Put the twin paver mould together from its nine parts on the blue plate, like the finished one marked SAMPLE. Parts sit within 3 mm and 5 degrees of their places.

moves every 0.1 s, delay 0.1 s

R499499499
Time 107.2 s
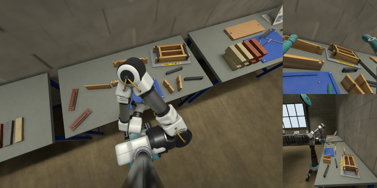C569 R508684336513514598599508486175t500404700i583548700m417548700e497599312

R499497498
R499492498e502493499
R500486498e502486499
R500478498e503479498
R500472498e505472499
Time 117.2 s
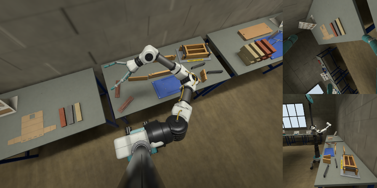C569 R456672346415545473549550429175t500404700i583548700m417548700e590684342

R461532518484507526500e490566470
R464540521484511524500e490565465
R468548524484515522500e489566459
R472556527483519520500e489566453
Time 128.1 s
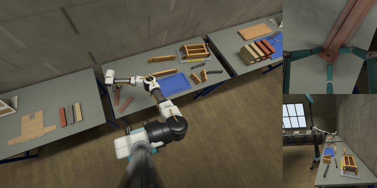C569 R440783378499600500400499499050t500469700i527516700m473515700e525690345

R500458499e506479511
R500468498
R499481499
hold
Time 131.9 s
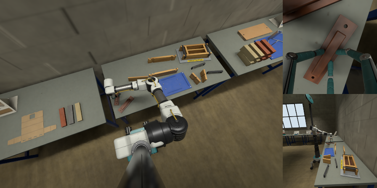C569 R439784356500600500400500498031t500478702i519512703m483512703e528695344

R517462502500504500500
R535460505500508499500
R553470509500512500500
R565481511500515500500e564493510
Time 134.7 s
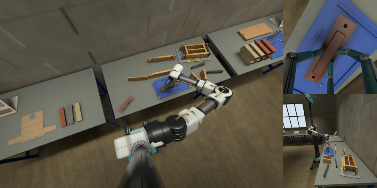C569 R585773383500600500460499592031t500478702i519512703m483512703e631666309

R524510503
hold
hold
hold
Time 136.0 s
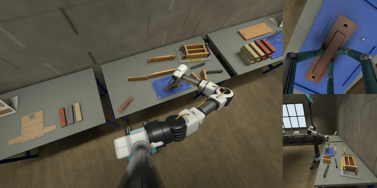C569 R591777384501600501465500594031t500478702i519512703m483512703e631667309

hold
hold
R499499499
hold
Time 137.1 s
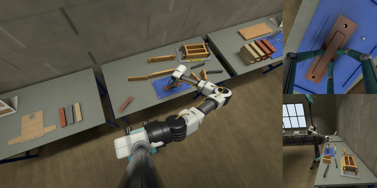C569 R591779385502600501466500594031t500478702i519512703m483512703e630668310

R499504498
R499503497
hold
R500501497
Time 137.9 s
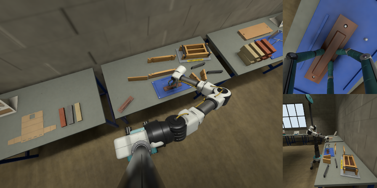C569 R591781384502600501465500594031t500478702i519512703m483512703e630669310

hold
Rt500490499i511506500m489507500
Rt500491499
Rt500491499i512507500m489507500
Rt500488500i513508501m493504500
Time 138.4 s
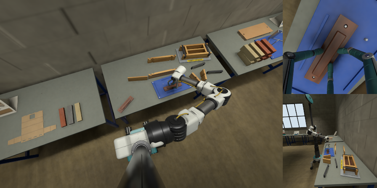C569 R591781384502600501465500594050t500470701i527517702m473518703e630669310

Rt500487500i514509500m498501500
Rt500489500i513508501m501499500
Ri507505501
Ri497499502
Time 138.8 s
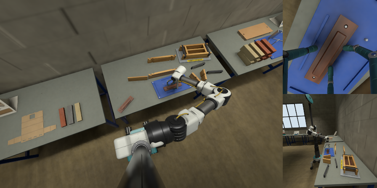C569 R591781384502600501465500594071t500456701i539524702m470520703e630669310

Ri492496502
hold
hold
hold
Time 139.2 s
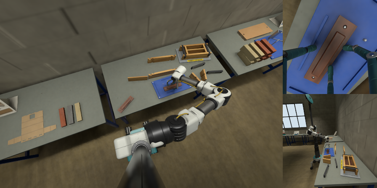C569 R591781385501600501465499594069t500455701i537523704m470519703e630669310

hold
R502488499t500508499i496495494m497499497
R499475498i495495493
R487461494500498499500i499498495
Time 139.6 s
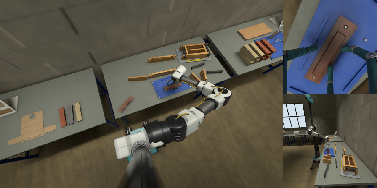C569 R592779384502600501465500594060t500462700i531518699m469518700e631668309

R471457487500496500500i501501500
R453466480499494500500e500493502
R441479475499493500500i501501501e495501508
R433489472499492500500e490505515
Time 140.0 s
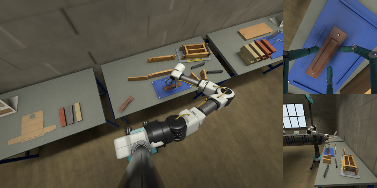C569 R580768380502600501461500592061t500463700i532519699m467518700e631666310

R430494471500492500500e487511517
R429496470500491500500e484514520
R429496470500491500500
R429497470500491501500
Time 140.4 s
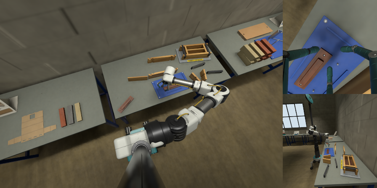C569 R558767371502600501452500588062t500463700i532519699m467518700e626670316

R429496470500491501500
R429497470499491501500
R429496470499491501500
R429497470500492500500e462521530
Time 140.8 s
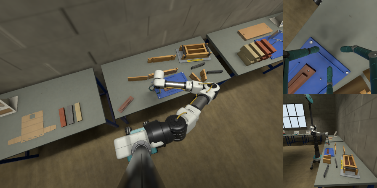C569 R536766362501600501444500583062t500463700i532519699m467518700e617677325

R430496470500492500500
R430496470500491500500
R429496470500491501500
R429497470500491501500
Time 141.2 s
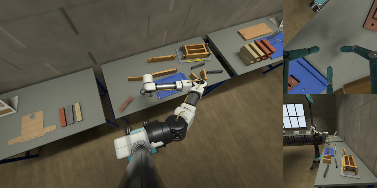C569 R514765353501600501436500577062t500463700i532519699m467518700e602684335

R429496470500491501500
R429496470500491501500e439517523
R429496470500491500500e436515521
R430497470500491500500e434513518
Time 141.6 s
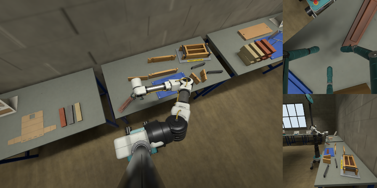C569 R492765344500600501429500570062t500463700i532519699m467518700e583691343

R431497470500492500500e434512514
R436496472500492501500
R445497476500493501500
R462497483
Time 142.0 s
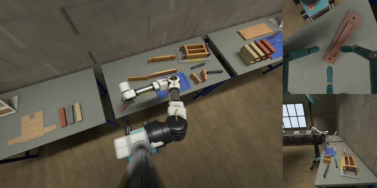C569 R472764336500600501423500564062t500463700i532519699m467518700e562694347

hold
hold
R498499498
hold
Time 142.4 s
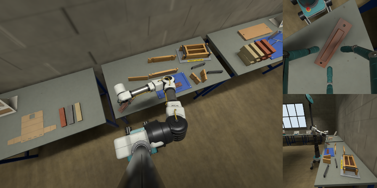C569 R467763334500600501422500562062t500463700i532519699m467518700e558695347

hold
hold
R496508499t500504499i498499500m503499499
R493518499t500506499i496498500m505497499
R491528498t500505500m505498500
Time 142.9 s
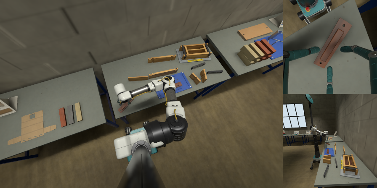C569 R466766334500600500422499562056t500467699i531518699m470517699e557696346

R490534498t500501500i499499500m501499500
R491537498t500507499i491495499m508495499
R494538498500500500500t500501500i498499500m501500500
R496535499t500499500
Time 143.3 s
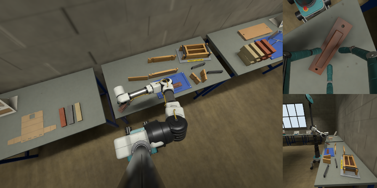C569 R464777333500600500422500562042t500472699i524514699m476514699e554701344

R499530499t500496501
R499520499
Rm499500500
hold
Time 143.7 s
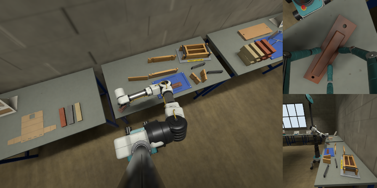C569 R464785333500600500422500562049t500468700i527516699m473516699e554704342

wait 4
R500499499
hold
hold
Rt500509501i493496502m507496502
hold
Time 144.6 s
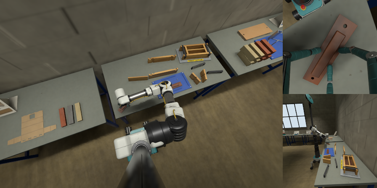C569 R464785333500600500422500562049t500469700i527516699m473516699e554705342

Rt500510500i492495501m508495501
R500500499t500512499i491494500m509495500
Rt500512499i491494500m509494500
Ri492493500m509494500
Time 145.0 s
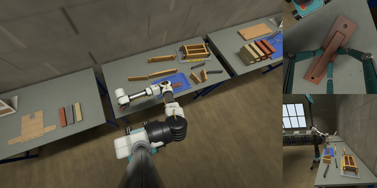C569 R464785334500600500422500562031t500477702i518512702m482512702e554705342

Ri491491499m509491499
Ri493491499m507491499
Rt500512497i494492499m504492499
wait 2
R500488499e501492505
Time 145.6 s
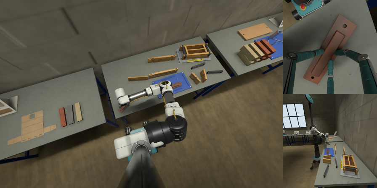C569 R463784334499600500422499562027t500476702i516511703m486510703e554704342

R500474499e501486508
R499457499e501480512
R499450498i494492498
R500460498
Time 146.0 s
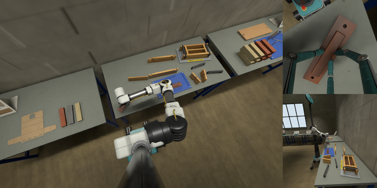C569 R464777334499600500422499562027t500477702i515511704m485511703e555700344

Ri493491499
hold
R499496499
hold
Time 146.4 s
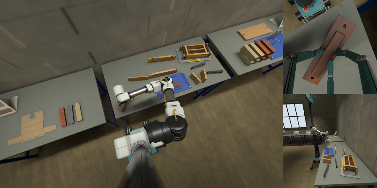C569 R464769333500600500422500562026t500477702i514511705m485511703e555698346

hold
hold
B501496500
B501489500
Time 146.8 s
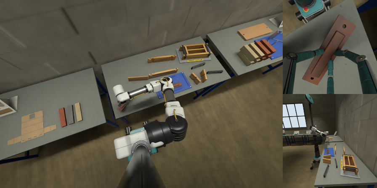C569 R464769334500600500422500562026t500477702i513511705m485511703e555697346

B502479500
B504470500
B505461500
B505454500
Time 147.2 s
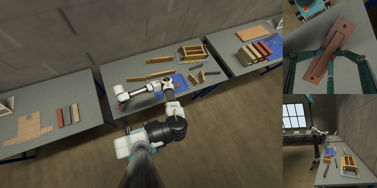C568 R467769334500600500422500562026t500477702i513511705m485511703e559697347

B506448500
B508443500
B508438500
B508434500
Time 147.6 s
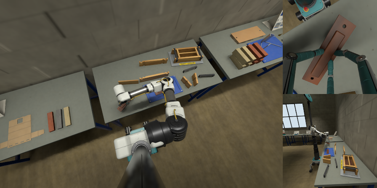C568 R466769334500600500422500562026t500477702i513511705m485511703e558697346

B508431500
B509429500
B509428500
B509428500
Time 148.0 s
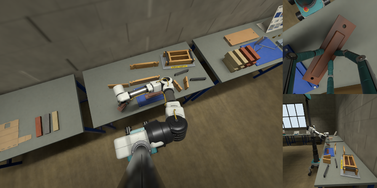C569 R465769334500600500422500562026t500477702i513511705m485511703e556697346

B509430501
B509433501
B508436500
B507441500
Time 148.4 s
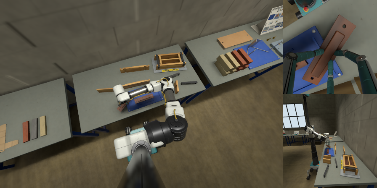C569 R464769333499600500422500562026t500477702i513511705m485511703e554697345

B506447500
B505454500
B505461500
B504469500
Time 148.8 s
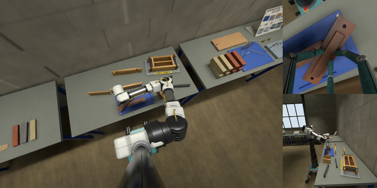C569 R462769333499600500422499562026t500477702i513511705m485511703e551698345

B503478500
B502486500
B502494500
B511500500
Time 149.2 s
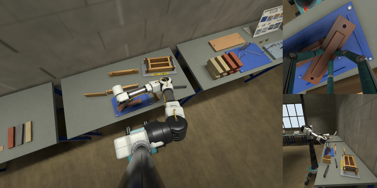C569 R461769333499600500422500562026t500477702i513511705m485511703e550698345

B526503500
B539503499
B543502499
B538502500
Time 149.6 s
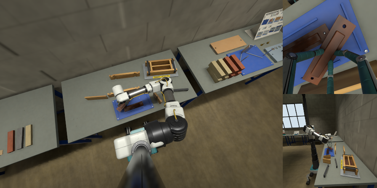C569 R463769333500600500422500562026t500477702i513511705m485511703e554697345

B524501500
hold
hold
hold
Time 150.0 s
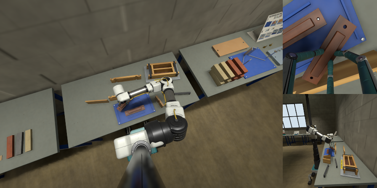C569 R464769333500600500422500562026t500477702i513511705m485510703e555697346

hold
hold
hold
hold
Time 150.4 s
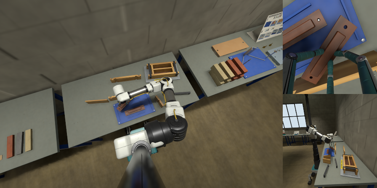C569 R464769333500600500422500562026t500477702i512511705m485510703e554697346

R500488499500501500500
R502478499500503500500
R509477499500508500500
R517484498500514500500
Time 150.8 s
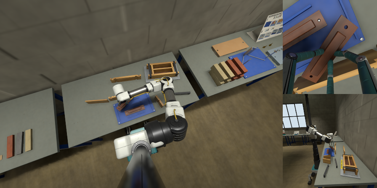C569 R465764333499600500424499565025t500477702i512511705m486510703e555696346

R524495498500520499500
R527504498500523499500
R527509498500524499500
R528512498500524500500
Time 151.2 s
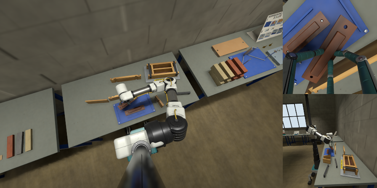C569 R473764333500600500440500580025t500477702i512511705m486510703e563698345

R527516499500523500500
R526521498500522500500
R519526499501516499500
R512528498501510499500
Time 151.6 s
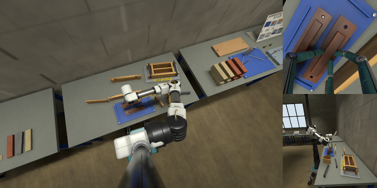C569 R481771333500600500461500592025t500477702i512511705m486510703e572702340

R505522498501505500500
R501512499
R500504499500501500500
hold
